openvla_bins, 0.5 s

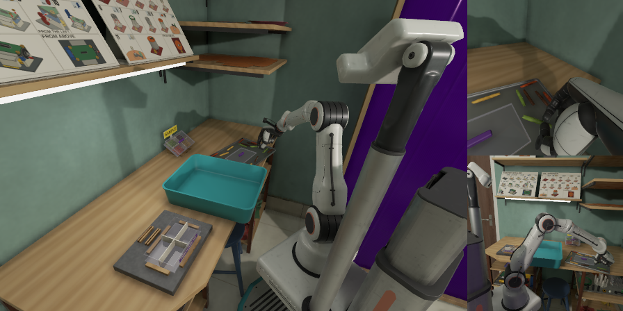R 154 -50 1367, -42 80 43, -5 -50 87, 0, tips 24 54 155, 26 78 157, 9 63 94, -14 59 84, -31 57 76. Base. Camera 652, 4 -87 -49

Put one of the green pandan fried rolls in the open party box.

93 127 38 129 115 100 0 129 130 127 129 126 127 128 129 124 128 129 126 128 129 126 128 128 128
